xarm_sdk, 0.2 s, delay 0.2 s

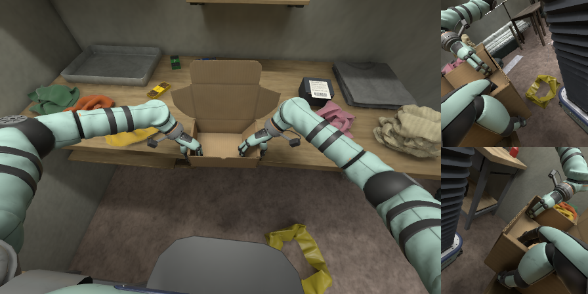R 464 -71 831, -19 -3 -98, -8 100 -2, 46, tips 13 16 105, 17 74 105, 3 75 105. L 436 146 816, -24 1 -97, 0 100 1, 3, tips 11 -29 104, 14 -45 103, 2 -45 104. Base. Head 6 49. Camera 124 7 1373, 56 6 -83, 10 -100 -1
right.set_servo_cartesian([464.5, -71.0, 830.7, -179.1, -11.1, -175.4])
right.set_gripper_position(480)
right.move_thumb(12.8, 16.4, 104.6)
right.move_index(17.4, 73.8, 105.3)
right.move_middle(3.3, 75.1, 105.2)
left.set_servo_cartesian([436.3, 146.1, 815.6, 179.5, -13.7, -179.8])
left.set_gripper_position(35)
left.move_thumb(11.4, -28.9, 103.7)
left.move_index(14.2, -45.1, 103.1)
left.move_middle(2.4, -44.6, 104.3)
base.move(0.0, 0.0, 0.0)
head.move(5.7, 49.3)

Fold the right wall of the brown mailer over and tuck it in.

right.set_servo_cartesian([465.1, -74.7, 826.6, -178.2, -12.6, -175.2])
right.set_gripper_position(434)
right.move_thumb(12.8, 20.7, 104.6)
right.move_index(17.7, 73.4, 105.3)
right.move_middle(3.4, 74.2, 104.7)
left.set_servo_cartesian([436.0, 147.9, 810.5, 179.4, -14.3, -179.5])
left.set_gripper_position(0)
left.move_thumb(15.3, -54.8, 91.8)
left.move_index(16.3, -31.9, 96.9)
left.move_middle(2.9, -40.5, 104.1)
head.move(5.8, 49.2)
